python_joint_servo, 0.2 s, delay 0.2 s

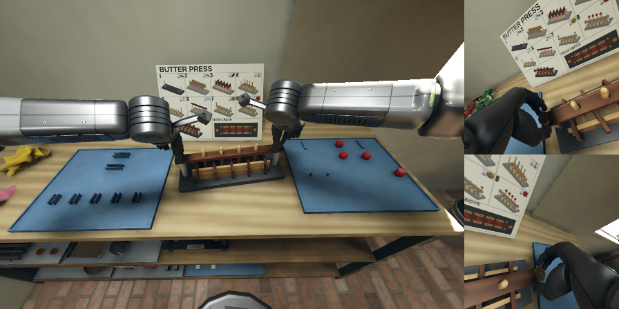R joints 118 22 -110 94 70 -82 100, 582 -93 122, 0 -1 -100, 90 -43 0, 29, tips 14 24 125, 24 68 125, 6 68 125, -10 41 59, -22 41 53. L joints 122 48 -112 120 65 -82 99, 502 213 122, 0 -1 -100, -91 -41 1, 28, tips 16 -26 124, 25 -69 126, 6 -67 125, -10 -41 57, -22 -40 52. Torso joints 193. Base. Head 6 37. Camera 154 10 497, 69 8 -72, 10 -99 -1
right.servo_j([2.055, 0.382, -1.914, 1.648, 1.217, -1.426, 1.746])
right.gripper.move(0.029)
right.move_thumb(0.014, 0.024, 0.125)
right.move_index(0.024, 0.068, 0.125)
right.move_middle(0.006, 0.068, 0.125)
right.move_ring(-0.010, 0.041, 0.059)
right.move_little(-0.022, 0.041, 0.053)
left.servo_j([2.133, 0.836, -1.948, 2.097, 1.129, -1.438, 1.723])
left.gripper.move(0.028)
left.move_thumb(0.016, -0.026, 0.124)
left.move_index(0.025, -0.069, 0.126)
left.move_middle(0.006, -0.067, 0.125)
left.move_ring(-0.010, -0.041, 0.057)
left.move_little(-0.022, -0.040, 0.052)
torso.move(0.193)
base.move(0.000, 0.000, 0.000)
head.move(0.100, 0.648)

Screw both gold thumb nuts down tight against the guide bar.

right.servo_j([2.007, 0.623, -1.851, 1.709, 1.337, -0.938, 0.803])
right.gripper.move(0.028)
right.move_thumb(0.015, 0.025, 0.125)
right.move_ring(-0.010, 0.040, 0.065)
right.move_little(-0.021, 0.040, 0.058)
left.servo_j([2.135, 0.548, -1.987, 1.821, 1.465, -1.812, 2.449])
left.move_thumb(0.015, -0.026, 0.124)
left.move_index(0.024, -0.069, 0.126)
left.move_middle(0.007, -0.068, 0.125)
left.move_ring(-0.010, -0.040, 0.062)
left.move_little(-0.021, -0.039, 0.058)
torso.move(0.191)
